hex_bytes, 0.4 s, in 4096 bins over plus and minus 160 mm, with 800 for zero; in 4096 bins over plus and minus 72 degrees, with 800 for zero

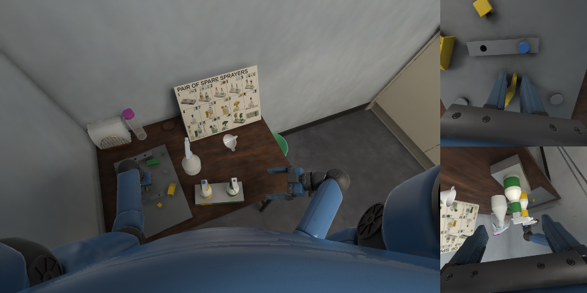R 191 775 256, -81 56 14, -17 0 -99, 93. L -343 963 300, 0 100 0, -98 0 -19, 25. Base. Camera 990, 0 88 47, 100 0 0

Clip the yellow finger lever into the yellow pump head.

80080080080080080002D80980380680080080EFEE800800800
